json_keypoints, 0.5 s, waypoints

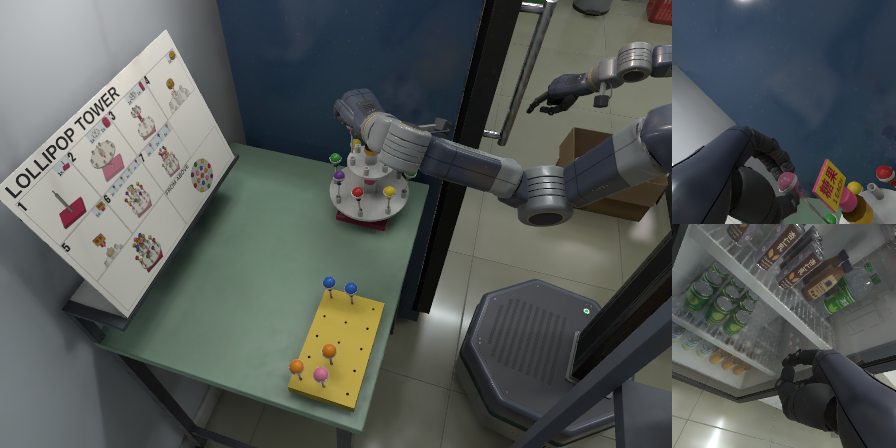R 261 -311 855, -2 -21 -98, 100 -7 0, 0, tips 33 78 95, 29 110 122, 6 40 64, -10 37 59, -22 38 55. L 624 191 1052, 47 -30 -83, -61 57 -55, 17, tips 15 -31 124, 23 -64 125, 6 -63 125, -10 -42 56, -22 -42 51. Base. Camera 303 864 1652, 30 -55 -78, -89 -46 -1
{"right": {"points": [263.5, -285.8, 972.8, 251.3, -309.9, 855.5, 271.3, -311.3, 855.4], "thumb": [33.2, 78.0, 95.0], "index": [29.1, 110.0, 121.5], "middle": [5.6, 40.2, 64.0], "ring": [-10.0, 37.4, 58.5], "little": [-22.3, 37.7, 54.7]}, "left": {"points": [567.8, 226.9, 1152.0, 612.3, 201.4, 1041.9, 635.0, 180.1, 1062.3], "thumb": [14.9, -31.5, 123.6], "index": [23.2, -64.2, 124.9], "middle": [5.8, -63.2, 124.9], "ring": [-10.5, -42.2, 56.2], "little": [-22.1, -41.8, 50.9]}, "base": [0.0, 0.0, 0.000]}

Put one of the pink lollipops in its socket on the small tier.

{"right": {"points": [263.4, -285.9, 972.8, 251.4, -310.0, 855.4, 271.3, -311.4, 855.4], "thumb": [33.2, 78.1, 94.6], "index": [28.3, 109.2, 121.9], "middle": [5.7, 40.7, 64.0], "ring": [-10.0, 37.4, 58.9], "little": [-22.1, 37.8, 54.8]}, "left": {"points": [565.3, 227.7, 1147.3, 614.7, 197.1, 1041.7, 628.2, 184.4, 1054.0], "thumb": [15.4, -44.4, 119.6], "index": [22.4, -58.2, 123.0], "middle": [5.5, -57.2, 122.6], "ring": [-10.7, -42.4, 56.0], "little": [-21.7, -41.8, 50.7]}, "base": [-0.1, -0.2, 0.000]}
